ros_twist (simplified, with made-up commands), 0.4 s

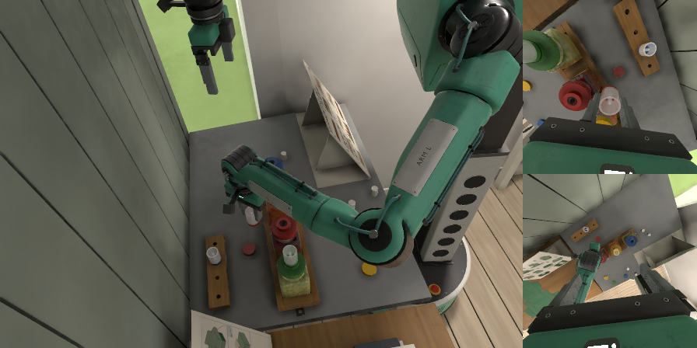R 594 187 613, 0 0 -100, -20 -98 0, 110. L 583 281 207, 1 0 -100, 85 -52 1, 35. Base. Camera 430 874 1062, 11 -65 -75, -99 -2 -13

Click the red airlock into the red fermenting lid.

right_twist: {linear: {x: 0.000, y: 0.000, z: 0.000}, angular: {x: 0.00, y: 0.00, z: 0.00}}
right_gripper: {position: 0.110}
left_twist: {linear: {x: -0.187, y: 0.020, z: 0.103}, angular: {x: 0.00, y: -0.01, z: 0.02}}
left_gripper: {position: 0.025}
cmd_vel: {linear: {x: 0.000, y: 0.000}, angular: {z: 0.000}}
